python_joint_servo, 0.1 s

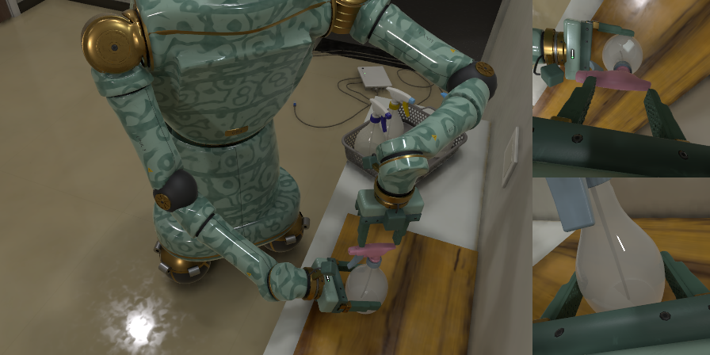R joints 50 -6 -41 49 -89 43 -117, 578 152 54, 24 93 -27, 97 -25 0, 87. L joints 98 37 -81 107 108 -110 86, 579 149 223, 0 -1 -100, 30 95 -1, 60. Torso joints 21. Camera 1040 -291 959, -66 28 -69, 38 92 1
right.servo_j([0.864, -0.100, -0.716, 0.851, -1.547, 0.749, -2.044])
right.gripper.move(0.087)
left.servo_j([1.709, 0.647, -1.408, 1.860, 1.889, -1.926, 1.506])
left.gripper.move(0.060)
torso.move(0.021)

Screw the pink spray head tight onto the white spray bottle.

right.servo_j([0.866, -0.100, -0.718, 0.850, -1.550, 0.748, -2.037])
right.gripper.move(0.079)
left.servo_j([1.751, 0.655, -1.459, 1.862, 1.886, -1.872, 1.943])
